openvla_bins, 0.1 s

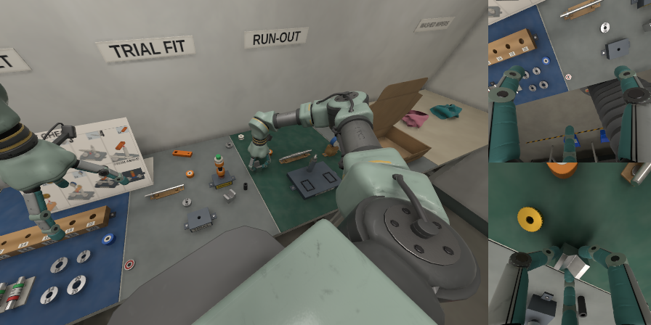R 63 14 794, 0 68 73, 38 68 -63, 34, tips 0 -26 147, 22 12 146, -22 12 147. L -365 78 368, -1 68 73, 83 -40 38, 142, tips 0 82 147, 71 -41 147, -71 -41 147. Base. Camera 615, 0 -68 -73

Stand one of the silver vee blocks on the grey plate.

128 128 128 128 128 128 0 128 136 122 119 123 120 137 123 119 128 128 128 128 128 128 255 128 128 128 128 128 128 128 128 128 128 128 128
